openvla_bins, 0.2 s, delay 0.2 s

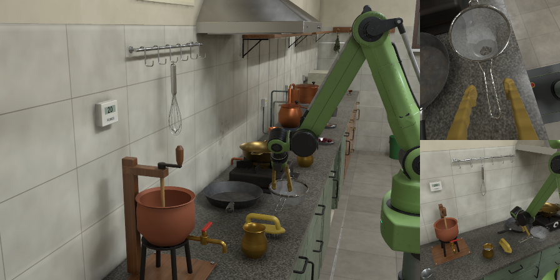R 302 195 1931, 16 76 63, 93 9 -34, 50. Camera 787, 0 -97 -24

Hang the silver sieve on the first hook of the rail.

128 130 129 129 126 127 132
